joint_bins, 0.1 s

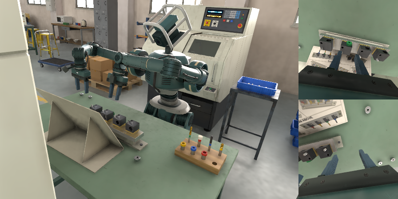R joints 115 62 -104 103 -77 96 41, 439 -313 182, 0 -1 -100, 0 -100 1, 66. L joints 110 -2 -92 94 -88 88 -85, 397 -103 184, 30 0 -95, 2 100 1, 40. Torso joints 367. Base. Camera 1124 610 631, -76 -50 -41, -57 82 6

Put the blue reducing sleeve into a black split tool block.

128 128 128 128 128 128 128 152 128 128 128 128 128 128 128 92 128 123 122 130
